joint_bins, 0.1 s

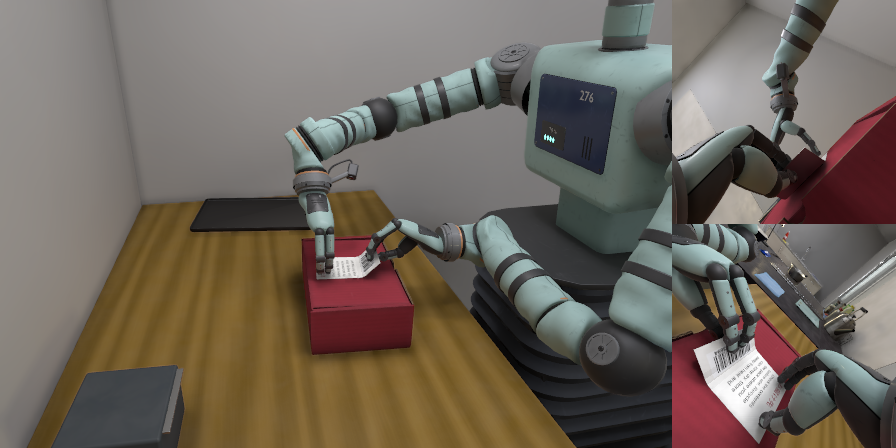R joints 67 34 -57 82 109 -73 -14, 503 -8 97, -1 0 -100, 7 100 0, 40, tips 13 13 105, 18 65 105, 4 66 105. L joints 31 21 -73 115 88 100 -130, 419 0 101, 82 -4 -57, -57 4 -82, 0, tips 12 -35 103, 17 -42 105, 3 -43 105. Torso joints 290. Base. Camera 620 701 481, -18 -90 -40, -98 19 0

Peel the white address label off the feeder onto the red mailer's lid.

128 127 128 127 128 128 127 127 128 128 128 128 128 128 128 128 128 128 128 128 128 128 128 128 0 128 128 128 128 128 128 128 128 128 128 128 128 128
